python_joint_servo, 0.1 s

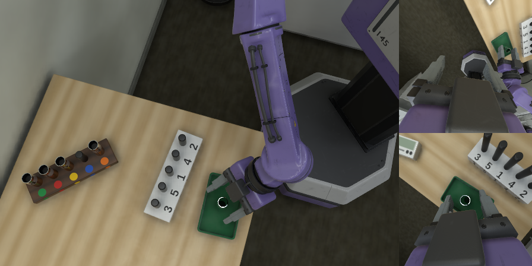R joints 112 1 59 92 55 70 -101, 553 60 55, 57 0 -82, 0 -100 -1, 64. L joints 154 14 10 79 10 -93 35, 553 278 267, 0 0 -100, 0 -100 0, 94. Torso joints 615. Camera 636 107 892, -13 -24 -96, -88 48 0
right.servo_j([1.957, 0.026, 1.031, 1.602, 0.957, 1.228, -1.763])
right.gripper.move(0.064)
left.servo_j([2.682, 0.243, 0.181, 1.371, 0.178, -1.615, 0.608])
left.gripper.move(0.094)
torso.move(0.615)

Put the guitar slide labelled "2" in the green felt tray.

right.servo_j([2.035, 0.053, 1.077, 1.616, 1.030, 1.271, -1.843])
right.gripper.move(0.070)
left.servo_j([2.683, 0.243, 0.181, 1.373, 0.177, -1.614, 0.608])
